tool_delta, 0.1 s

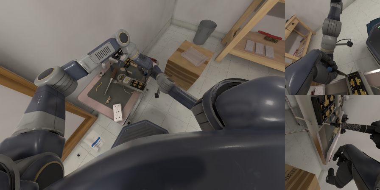R 114 561 456, 43 59 68, -85 0 53, 13, tips 18 27 106, 18 67 108, 7 44 74, -10 40 66, -21 39 59. L 18 474 370, 5 100 3, -97 4 25, 4, tips 14 -37 124, 24 -54 125, 6 -58 125, -10 -43 56, -22 -42 51. Camera 1082, 0 90 44, 100 0 0

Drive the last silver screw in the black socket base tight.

R500500500500500500501t500500500m500500500r500500500l500500500 L501500500499499461496t498486495i498506498m500508496r500501500l501501501
